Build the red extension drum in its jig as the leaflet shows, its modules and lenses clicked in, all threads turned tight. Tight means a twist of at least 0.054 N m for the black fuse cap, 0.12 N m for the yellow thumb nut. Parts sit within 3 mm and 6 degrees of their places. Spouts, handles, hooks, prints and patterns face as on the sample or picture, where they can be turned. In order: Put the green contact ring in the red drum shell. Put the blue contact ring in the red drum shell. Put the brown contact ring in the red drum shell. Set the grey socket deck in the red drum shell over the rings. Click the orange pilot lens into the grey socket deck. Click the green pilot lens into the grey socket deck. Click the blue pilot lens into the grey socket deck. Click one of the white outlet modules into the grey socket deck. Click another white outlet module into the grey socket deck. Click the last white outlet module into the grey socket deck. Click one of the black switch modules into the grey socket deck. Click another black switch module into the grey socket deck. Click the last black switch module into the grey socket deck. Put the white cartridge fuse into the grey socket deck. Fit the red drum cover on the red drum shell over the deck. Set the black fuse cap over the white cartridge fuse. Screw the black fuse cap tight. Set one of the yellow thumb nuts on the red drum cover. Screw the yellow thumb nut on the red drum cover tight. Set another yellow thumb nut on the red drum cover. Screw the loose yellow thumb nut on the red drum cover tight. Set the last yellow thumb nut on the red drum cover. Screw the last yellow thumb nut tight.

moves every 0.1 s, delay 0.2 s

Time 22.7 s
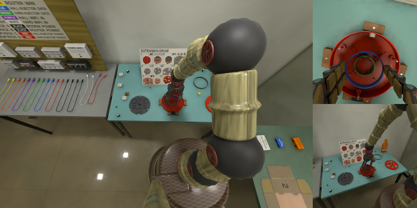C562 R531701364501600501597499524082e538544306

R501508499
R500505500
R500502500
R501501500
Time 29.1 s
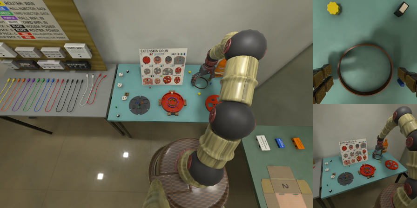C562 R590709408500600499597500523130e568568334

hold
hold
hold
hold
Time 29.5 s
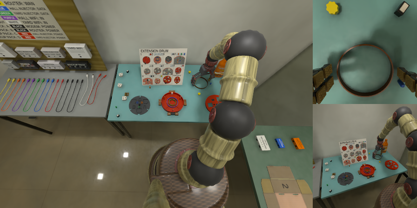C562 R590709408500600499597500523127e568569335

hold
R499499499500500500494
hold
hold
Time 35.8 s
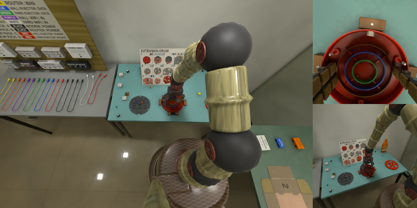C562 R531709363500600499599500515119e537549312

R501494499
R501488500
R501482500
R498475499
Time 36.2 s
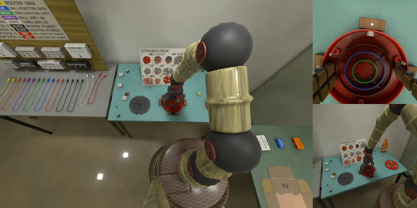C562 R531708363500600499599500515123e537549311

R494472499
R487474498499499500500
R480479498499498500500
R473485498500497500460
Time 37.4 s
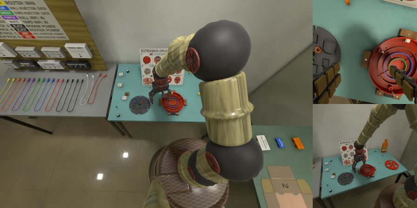C562 R505692362501600499597499526100e528542301

R466499497500493501460
R467501496500494501460
R467502497500494501460
R467503497500495501500
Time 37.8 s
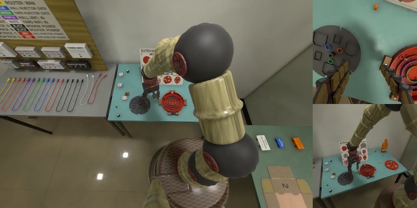C562 R491693362501600499594499535068e521544302

R468505497500495501500
R472507497500496501500
R477510498500496501500
R485509498500497501500
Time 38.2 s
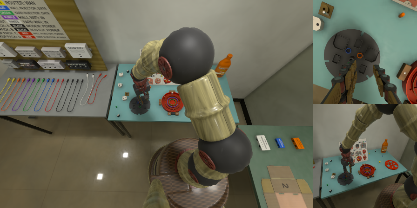C562 R478694361501600500591499542033e514547303

R492507499
R497503499
hold
hold
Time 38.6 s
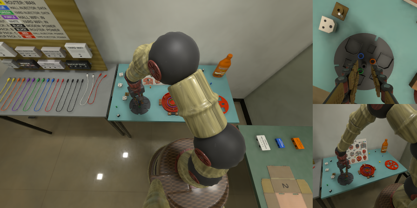C562 R471699361501600499589500546028e510550305

R501498499500499500500
hold
hold
R501501500501499500500
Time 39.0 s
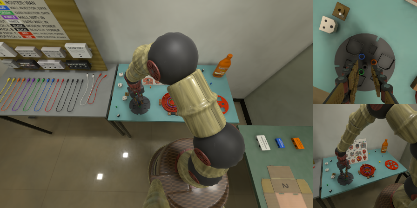C562 R470699361500600499589500546028e509550306

R501504500501498500500
R501509499
R500512499
R500511499
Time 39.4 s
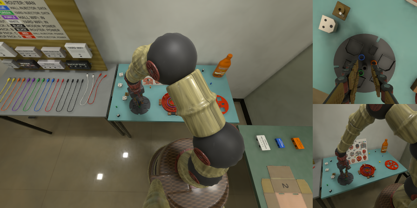C562 R470701361501600500588499548028e509551306

R500507500
hold
hold
hold
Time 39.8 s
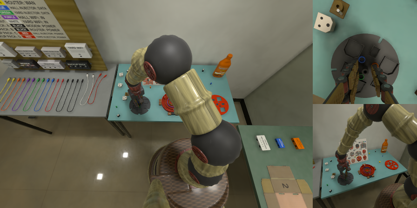C562 R470705361501600500588499548028e507553308

R501500499500500500472
hold
hold
hold
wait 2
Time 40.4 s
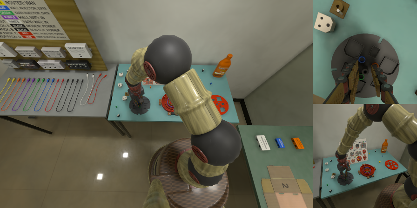C562 R470705361500600500588500548026e507554308

hold
hold
hold
hold
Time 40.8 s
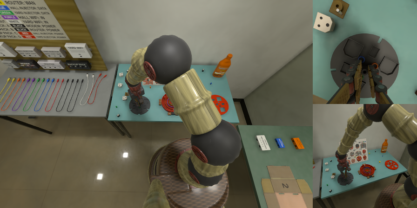C562 R470705361501600500588500548013e507554308

hold
hold
hold
hold
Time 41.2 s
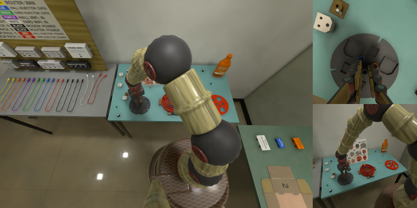C562 R470705361501600500588500548013e507554308

R501496499
R501492499
R501484500
R502478500
R505473500500506501500
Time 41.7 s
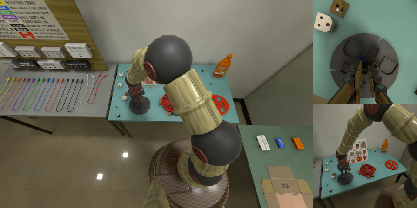C562 R470704361501600500588499548012e507553308

R510473500500513500500
R516476500500520500500
R520480501500524500500
R523484501500529500500
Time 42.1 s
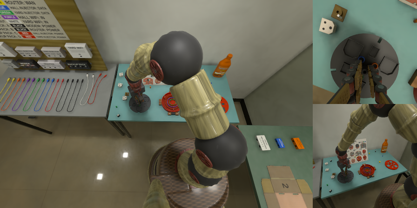C562 R472695361500600500591500541012e511548303

R526488501500533500500
R527491502500537500500
R528493501500539499500
R528494501500542499500
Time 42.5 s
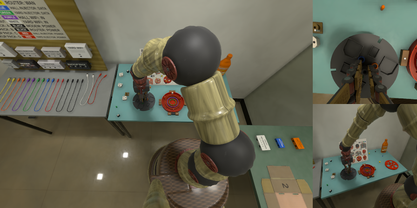C562 R480689361500600500600500502012e518544300

R528495501500544500500
R529496501500546500500
R529496502501547500500
R529498501500548499500
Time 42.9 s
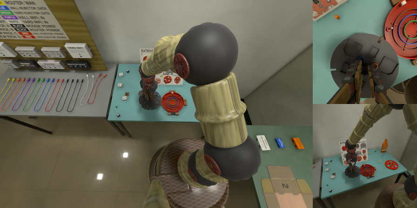C562 R492688362500600500585500447012e523542299

R528498501500548499500
R528498501500548500500
R529499501501547500500
R529499500500546500500
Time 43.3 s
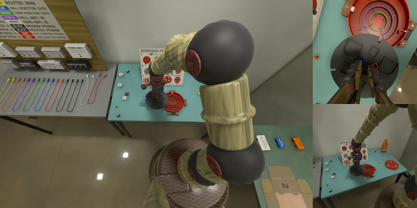C562 R503687363500600499533499406012e528540298

R529499501500544500500
R528500502500541500500
R528501501500539499500
R528503501500535499500
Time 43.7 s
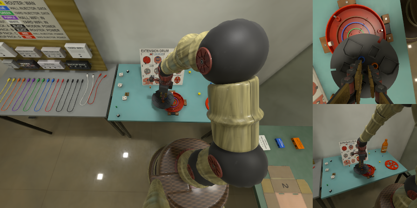C562 R514688363499600499469499405012e533540297

R527504501501532499500
R524506500501528500500
R519507500500523500500
R513506500500516500500
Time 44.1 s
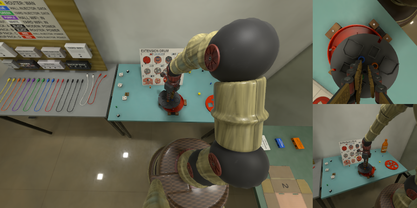C562 R525689364499600500427499432012e537540298

R508504500500510499500
R504501499
hold
hold
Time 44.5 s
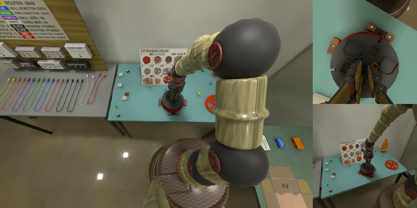C562 R530693364499600500412499452012e539541300

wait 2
R501500499
R501502498500500501500
R501504498
R500504499
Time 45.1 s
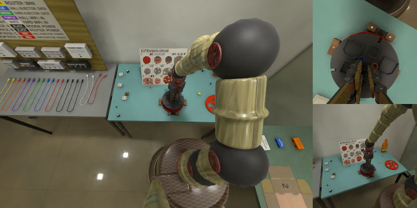C562 R531693364500600500412500453012e539541300

R500504499
R501504499
R501505499
R501505499
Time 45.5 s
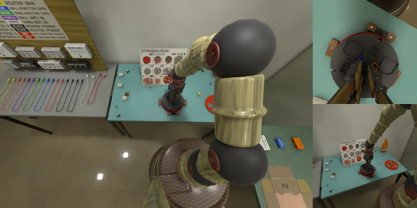C562 R530695363499600500412499453012e539542302

R501505499
R501504499
R501504499
R501504499
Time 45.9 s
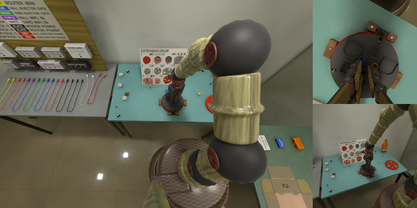C562 R531698363499600500412499453012e539544304

R501504499
R500503500
R500502500
hold
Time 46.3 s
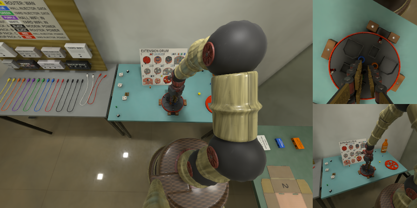C562 R531701363499600500412499453012e538545305

R501499499
hold
hold
R501499499500500500510
R501499499500500500509
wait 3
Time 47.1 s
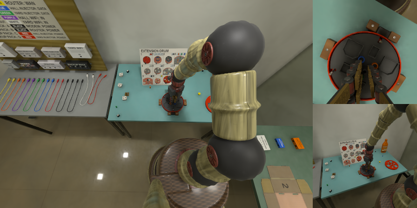C562 R530701364499600500412499453012e538545306

hold
hold
hold
hold
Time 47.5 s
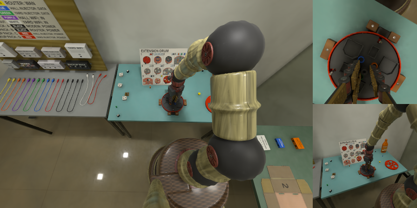C562 R530701364499600500412499453021e538545306

R501497499
R501493499
R501485500
R499478501501499500500
R495476504501495500500
